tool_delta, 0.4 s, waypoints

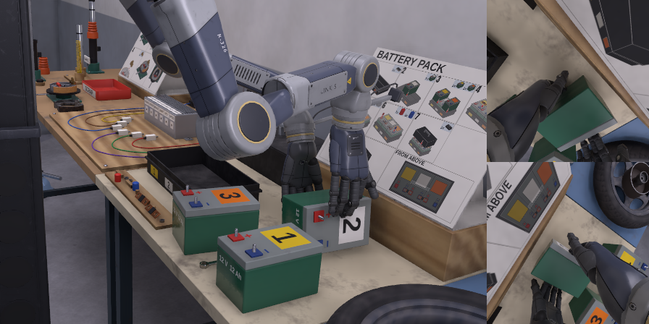R 207 403 1071, -25 78 57, 32 62 -72, 0, tips 55 103 75, 21 109 123, 6 111 125, -14 108 121, -37 116 93. L 189 455 1091, 36 48 -80, 20 -88 -43, 0, tips 56 -104 75, 21 -110 123, 5 -110 124, -13 -110 121, -37 -116 93. Base. Camera 534, 2 32 95, 100 -6 0

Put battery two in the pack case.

R500478507503499499500t500500500i500496502m501484503r502493503 L499506499496501500500t500500500i501505502m501512502r499501500 B500500500
